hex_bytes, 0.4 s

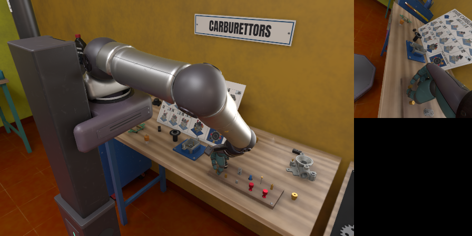R 140 625 717, 0 100 0, -33 0 94, 7, tips 15 31 124, 15 62 125, 6 44 74, -10 40 66, -22 39 60. Base. Camera 657, -1 48 87, 100 2 0

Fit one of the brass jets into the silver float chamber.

7FE806803800800800FF07FA84A80080A7B5805800800800800800800800800800800800800
